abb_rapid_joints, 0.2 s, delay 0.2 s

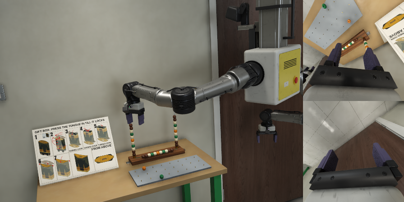R joints -41 4 -5 130 0 -89 58, 140 -220 721, 0 0 -100, 78 62 0, 94. L joints 47 79 -41 85 82 -95 -72, 448 615 1039, 0 0 -100, 96 27 0, 60. Torso joints 375. Base. Camera -705 1537 1503, 72 -65 -24, -69 -72 -9
T_ROB_R: MoveAbsJ [-41.2,3.9,-5.1,130.3,-0.2,-88.8,57.9], vmax, fine, tool0;
T_ROB_R: g_MoveTo 94.0;
T_ROB_L: MoveAbsJ [46.6,79.0,-41.2,85.0,82.1,-95.4,-72.1], vmax, fine, tool0;
T_ROB_L: g_MoveTo 60.0;
Set_torso [374.7];
Set_base [0.0,0.0,0.0];

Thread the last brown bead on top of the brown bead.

Stop;
